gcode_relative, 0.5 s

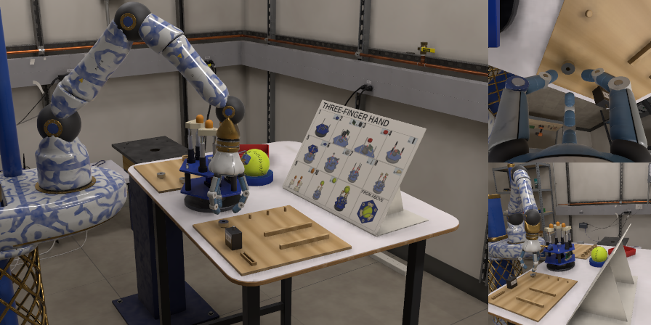R 408 -271 67, -13 -7 -99, 0 -100 7, 43, tips 0 -30 146, 26 15 146, -25 15 147. Base. Camera -172 -1566 650, 42 85 -31, 89 -45 -1

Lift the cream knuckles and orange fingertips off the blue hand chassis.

G91 G1 X-2.3 Y-8.6 Z33.3 A0.0 B0.0 C0.0 S43.5
